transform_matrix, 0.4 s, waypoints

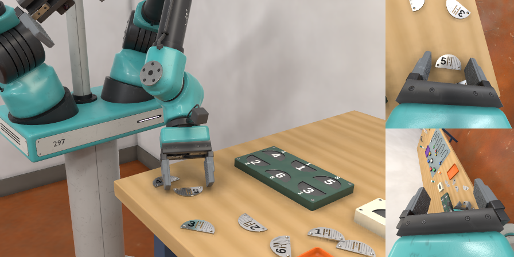R 552 -285 346, 89 1 -45, -31 -72 -63, 94. L 607 -97 22, 58 -35 -74, -51 -86 0, 72. Camera 1185 -572 428, -71 60 -37, 64 77 1
right matrix: 0.328 -0.305 0.894 0.552 -0.696 -0.718 0.010 -0.285 0.638 -0.626 -0.448 0.346; gripper: 0.094
left matrix: 0.633 -0.511 0.581 0.607 -0.376 -0.859 -0.346 -0.097 0.677 0.001 -0.736 0.022; gripper: 0.072

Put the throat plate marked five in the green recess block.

right matrix: 0.329 -0.305 0.894 0.552 -0.696 -0.718 0.011 -0.285 0.638 -0.626 -0.449 0.346
left matrix: 0.641 -0.511 0.572 0.607 -0.375 -0.860 -0.347 -0.096 0.669 0.007 -0.743 0.022; gripper: 0.046
